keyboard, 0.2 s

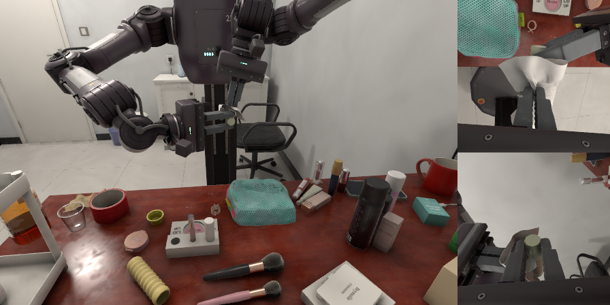R -3 179 526, 86 3 50, -4 100 0, 18. L 7 156 573, -24 97 -2, -97 -24 -8, 3. Base. Camera 428, 0 45 89, 100 1 0

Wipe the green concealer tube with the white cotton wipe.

R> w1 x18 L> a4 r2 w20 z3
